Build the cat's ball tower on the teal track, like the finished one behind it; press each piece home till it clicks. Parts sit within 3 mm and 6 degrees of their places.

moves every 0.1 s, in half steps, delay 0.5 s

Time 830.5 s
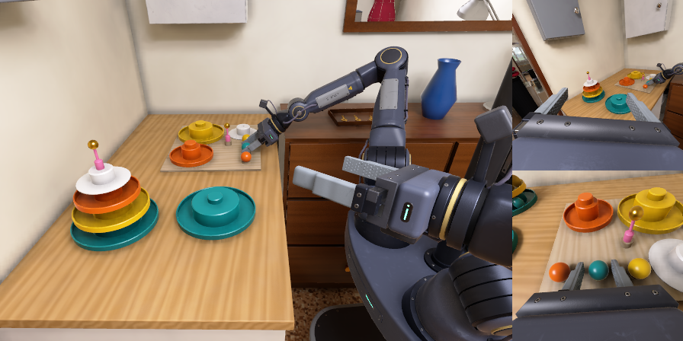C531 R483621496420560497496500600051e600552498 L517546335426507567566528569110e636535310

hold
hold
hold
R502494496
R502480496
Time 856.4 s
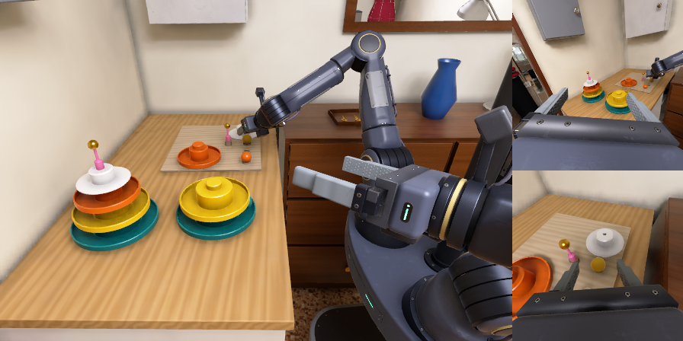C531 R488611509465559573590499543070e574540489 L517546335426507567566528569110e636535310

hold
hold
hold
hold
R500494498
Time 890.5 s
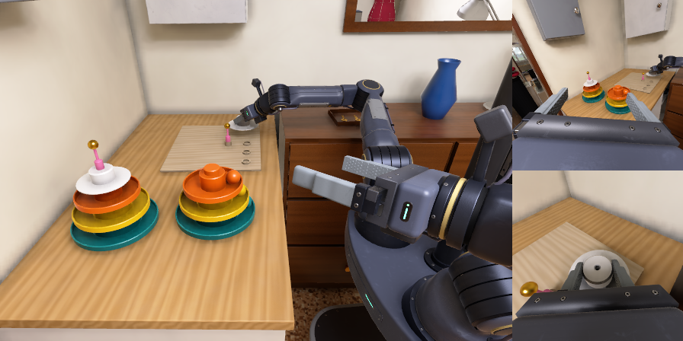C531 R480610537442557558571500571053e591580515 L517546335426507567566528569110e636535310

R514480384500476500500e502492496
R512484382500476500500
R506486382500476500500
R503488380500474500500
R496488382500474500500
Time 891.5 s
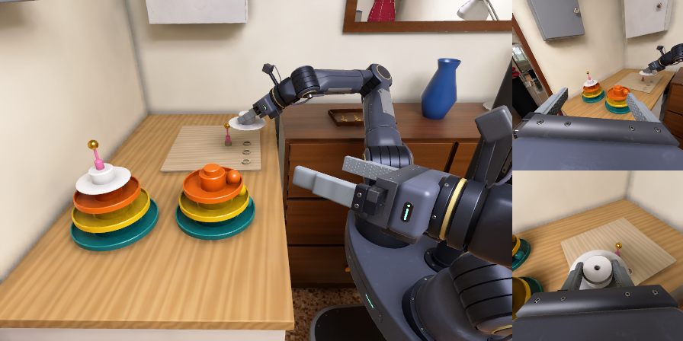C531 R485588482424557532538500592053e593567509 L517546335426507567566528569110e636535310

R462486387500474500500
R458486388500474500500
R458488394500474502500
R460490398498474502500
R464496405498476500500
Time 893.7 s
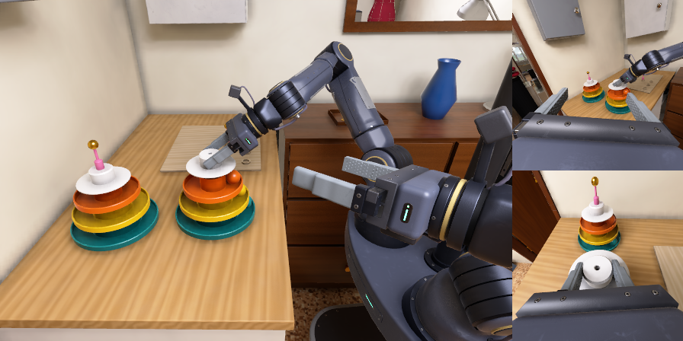C531 R465587414419557487483499599053e553546488 L517546335426507567566528569110e636535310

R500536502500500492500
hold
hold
R500524502500500492500e490512504
R500512502500500494500e494508502
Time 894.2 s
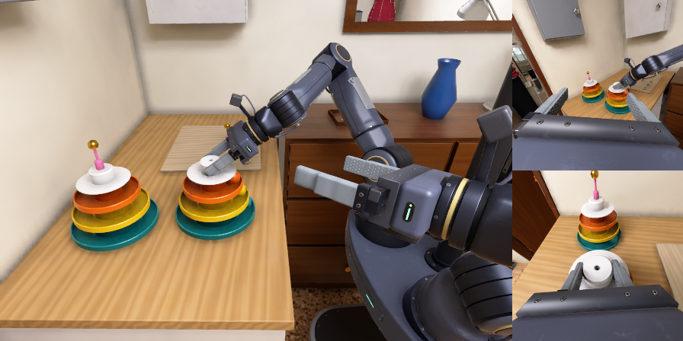C531 R465591414418556487483499599053e551547488 L517546335426507567566528569110e636535310

R500498500e500502500
R500488500500500496500e502496498
R500484500
R502484500500500502500
hold
hold
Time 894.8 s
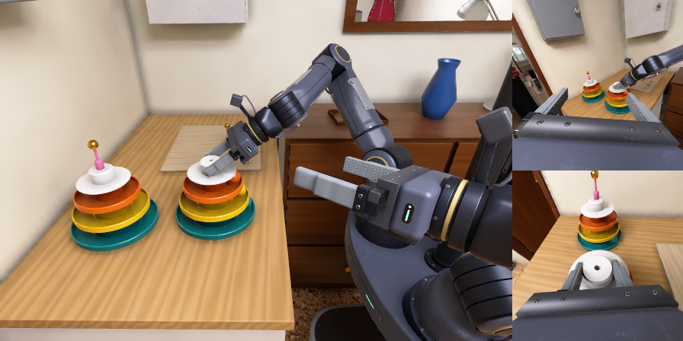C531 R465591414418556486483499599053e551548489 L517546335426507567566528570110e636535310

hold
R502500500
R502504500
R502506498
R504504498
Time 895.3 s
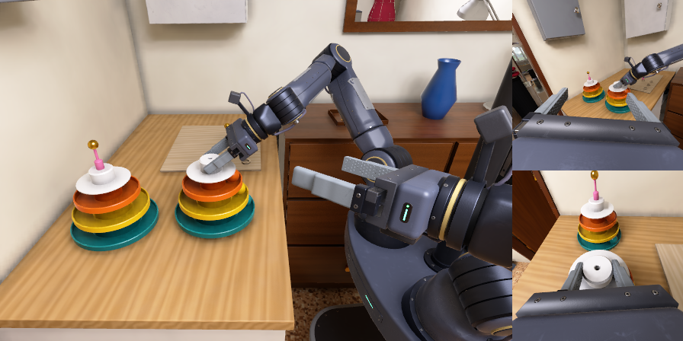C531 R465590414419557486483499599053e552547488 L516546335426507567566528570110e636535310

R504502500
hold
hold
R504502500500500500516
hold
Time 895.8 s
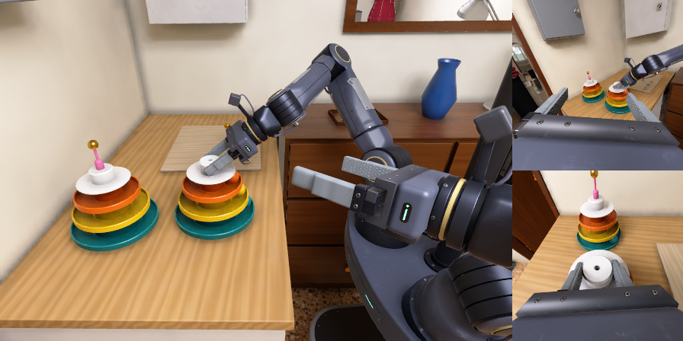C531 R464591414419557486483499599053e551548488 L516546335426507567566528569110e636535310

hold
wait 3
R506496502
R516488503
R532474511500502500500
R547460526500504500500e560484512
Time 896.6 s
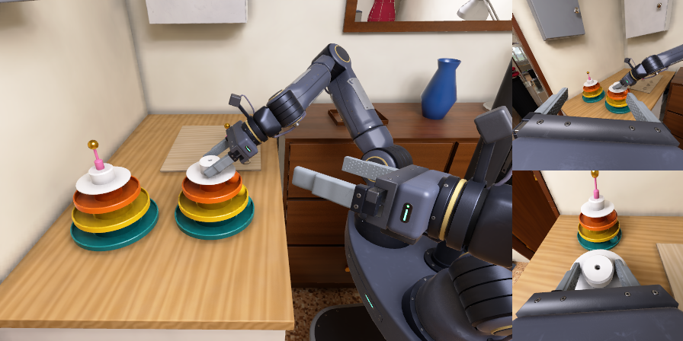C531 R465591413419557486483499598069e551548488 L517546335426507567566528570110e636535310

R552458550500510500500e569498527
R547468578500518500500e565518540
R532486601500524500500e556532546
R516500617500528500500
R505512620500530500500
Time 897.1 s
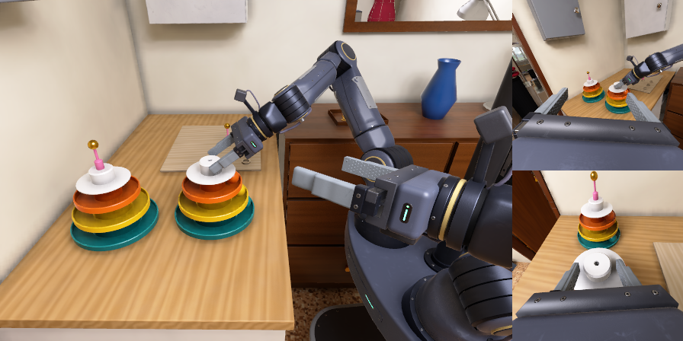C531 R469588415419557487484499599069e555546489 L516546335426507567566528569110e636535310

R503516624500532500500
R503518620500530500500
R503520624500532500500
R503520620500530500500
R506520618500530500500
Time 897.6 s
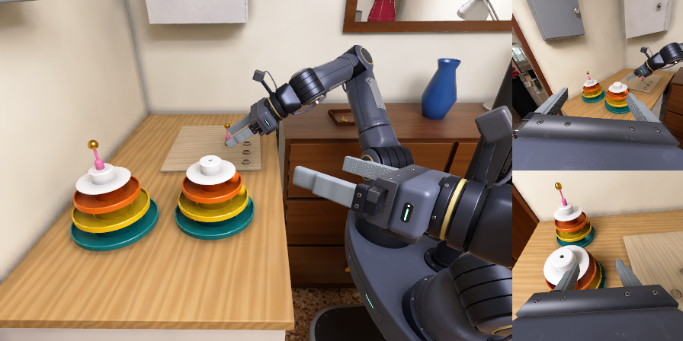C531 R477583438418557502502500600069e571551499 L517546335426507567566528569110e636535310

R506522616500530500500
R506524616500530500500
R506524612500530500500
R506522602500526498500
R505516580500520500500
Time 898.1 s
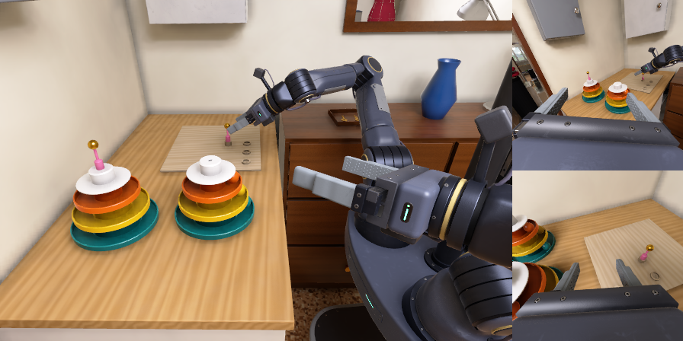C531 R478588470421557524529500596069e583560506 L517546335426507567566528569110e636535310

R504510554500514500500
R503506528502508500500
R500502510502504500500
R500498500
hold
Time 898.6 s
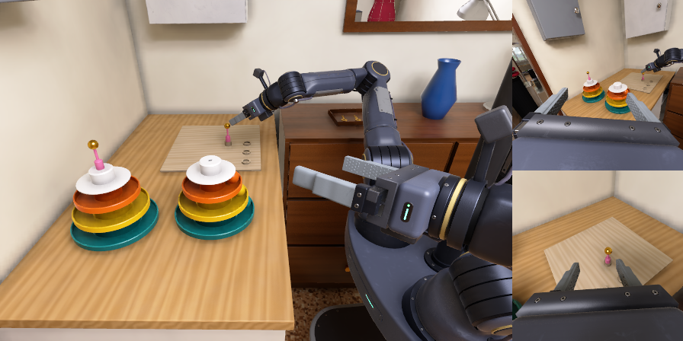C531 R480594499430558542552500585069e590564508 L517546335426507567566528569110e636535310

hold
R496510502500500500468
R488522506
R480540511
R473552515
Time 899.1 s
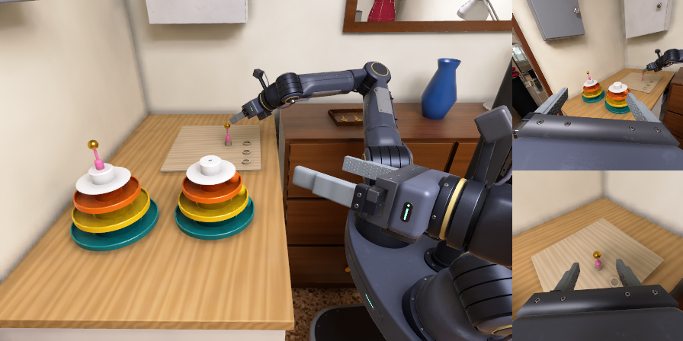C531 R480596505432557546556500583069e591565509 L517546335426507567566528569110e636535310

R469560519
R467556519
R469552519
R473544517
R479534513
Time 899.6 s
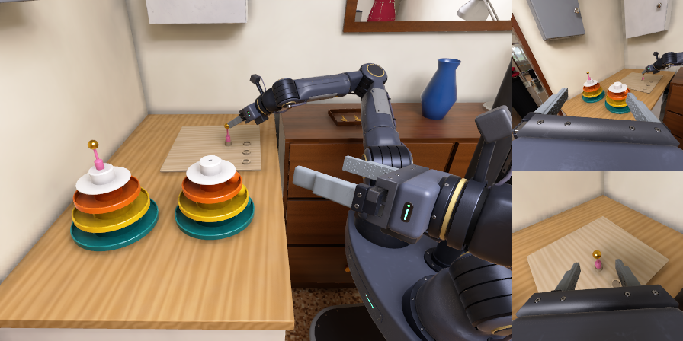C531 R477602507432557546557500582059e589566510 L517546335426507567566528569110e636535310

R484522509
R492510504
R498502502
hold
hold
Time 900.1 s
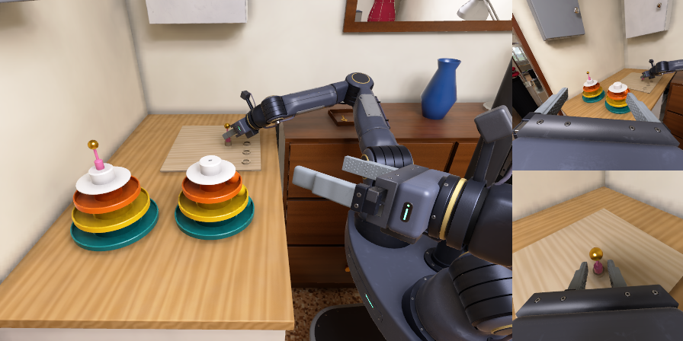C531 R469615512432557546557500583037e581574513 L517546335426507567566528569110e636535310

R502498498500500500464
hold
hold
hold
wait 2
R500496500
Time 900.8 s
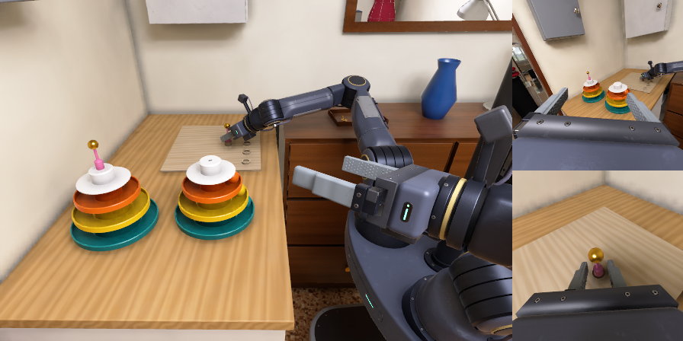C531 R467618513432557546556500583037e579577514 L517546335426507567566528569110e636535310

R500486500
R502470500
R502446498e506474490
R502428496e506468488
R500414492500498500500e507462484
R501410480500496500500e505458480
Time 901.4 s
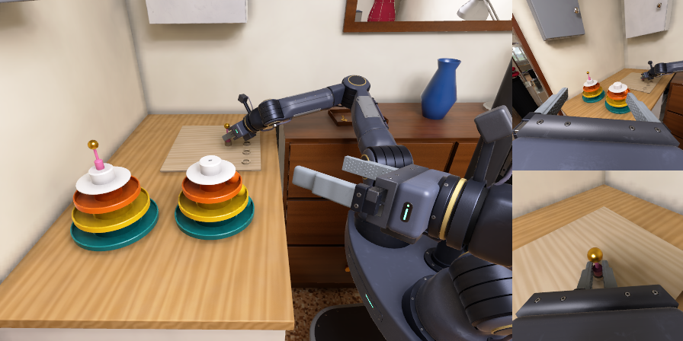C531 R467618513432557546556500583016e579576514 L517546335426507567566528569110e636535310

R500418448500488500500e501464482
R499430416500482500500
R498444394500476500500
R498460386500474500500
R498470382500474500500
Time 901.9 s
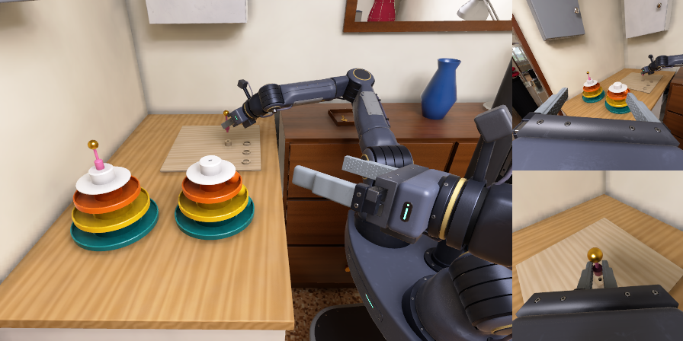C531 R467606513432557546556500583016e581569511 L517546335426507567566528569110e636535310

R499474376500472500500
R499476378500472500500
R499476378500472500500e462486487
R501480378500474500500
R501478376498472500500
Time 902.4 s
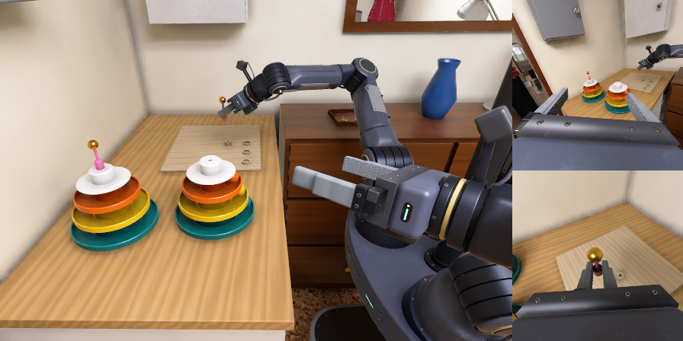C531 R467588494426558536544500590016e579561507 L517546335426507567566528569110e636535310

R501478378498472500500
R501478378500472500500
R501480380500474502500
R502482386500474500500
R502486396500476500500
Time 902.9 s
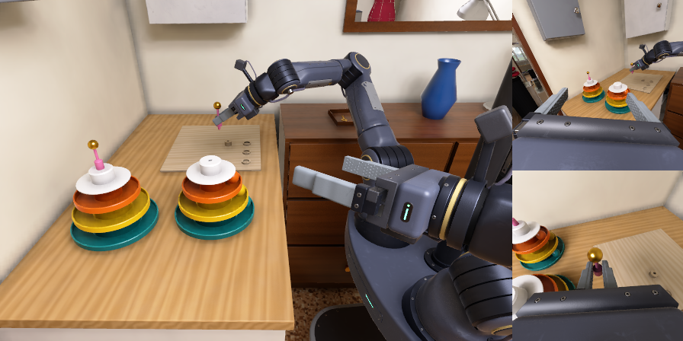C531 R466581462420558517521500598016e571556502 L517546335426507567566528570110e636535310

R501492408498478500500e455494472
R502502438498486500500e467502485
R503508466500492500500
R503508486
hold
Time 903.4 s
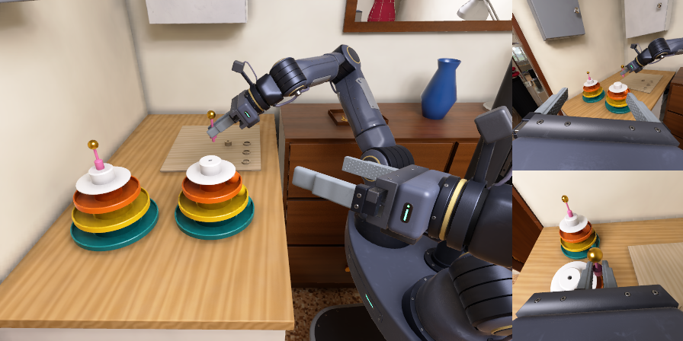C531 R466576428418557496495500600016e559549494 L517546335426507567566528570110e636535310

hold
hold
hold
hold
R502500502
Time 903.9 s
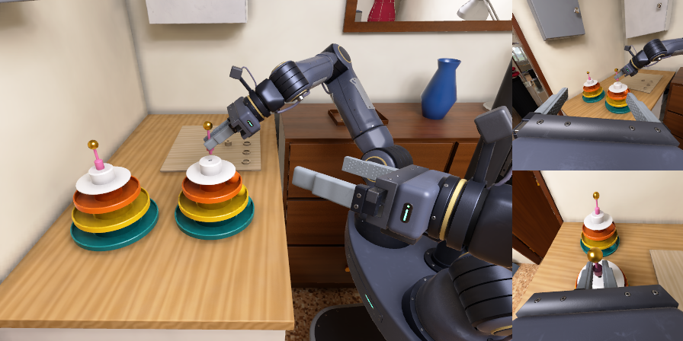C531 R466576413419558487483500599016e552548489 L517546335426507567566528570110e636535310

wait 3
R498508502
R498516504498500502500
R498524502
R500526502
R500530500500498498500
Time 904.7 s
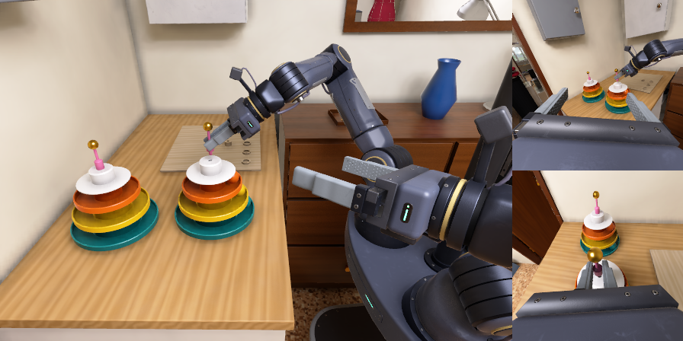C531 R466577414419558486483500599016e552548489 L517546335426507567566528569110e636535310

R502534502502500496500
R502532502502500494500
R502540502
R502540502500500490500
hold
